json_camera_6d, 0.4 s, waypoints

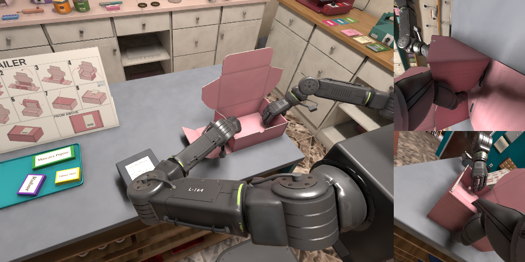R 312 -31 948, -11 66 75, -95 15 -27, 21, tips 12 23 104, 18 56 105, 3 57 105, -10 53 102, -24 54 92. L 116 -5 898, -29 1 96, -93 25 -28, 0, tips 13 -34 103, 18 -45 105, 3 -42 105, -10 -39 102, -22 -39 91. Base. Camera 685, 5 -66 -75
{"right": {"position": [0.312, -0.031, 0.948], "rotation": [0.292, 0.738, -0.609, -0.950, 0.151, -0.273], "gripper": 0.021, "thumb": [0.012, 0.023, 0.104], "index": [0.018, 0.056, 0.105], "middle": [0.003, 0.057, 0.105], "ring": [-0.010, 0.053, 0.102], "little": [-0.024, 0.054, 0.092]}, "left": {"position": [0.116, -0.005, 0.898], "rotation": [0.240, 0.969, 0.064, -0.927, 0.248, -0.280], "gripper": 0.000, "thumb": [0.013, -0.034, 0.103], "index": [0.018, -0.045, 0.105], "middle": [0.003, -0.042, 0.105], "ring": [-0.010, -0.039, 0.102], "little": [-0.022, -0.039, 0.091]}, "base": [0.000, 0.000, 0.000]}

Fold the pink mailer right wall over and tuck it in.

{"right": {"position": [0.311, -0.020, 0.958], "rotation": [0.293, 0.723, -0.625, -0.951, 0.149, -0.272], "gripper": 0.001, "thumb": [0.014, 0.036, 0.102], "index": [0.018, 0.053, 0.104], "middle": [0.003, 0.054, 0.104], "ring": [-0.010, 0.051, 0.101], "little": [-0.023, 0.055, 0.092]}, "left": {"position": [0.116, -0.006, 0.900], "rotation": [0.239, 0.969, 0.070, -0.927, 0.249, -0.280], "gripper": 0.000, "thumb": [0.019, -0.072, 0.076], "index": [0.016, -0.021, 0.092], "middle": [0.004, -0.032, 0.099], "ring": [-0.009, -0.033, 0.099], "little": [-0.022, -0.039, 0.091]}, "base": [0.000, 0.000, 0.000]}
